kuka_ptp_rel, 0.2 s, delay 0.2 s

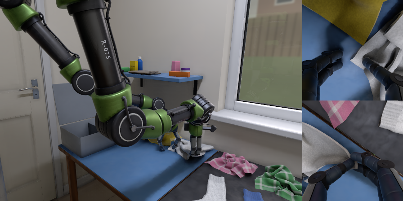R joints 9 8 87 31 -67 126, 565 -242 71, 1 0 -100, -77 -63 -1, 0, tips 0 -4 141, 12 5 144, -12 6 144. L joints -26 30 44 19 -37 151, 619 -71 18, 0 -1 -100, 72 -69 1, 36, tips 0 27 146, 12 -26 147, -12 -26 147. Torso joints 713. Base. Camera -126 -588 467, 74 64 -22, 65 -76 1

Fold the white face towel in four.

R: PTP_REL {A1 0.04, A2 0.24, A3 -0.15, A4 -0.05, A5 -0.41, A6 0.30}
L: GRIP(37.2)
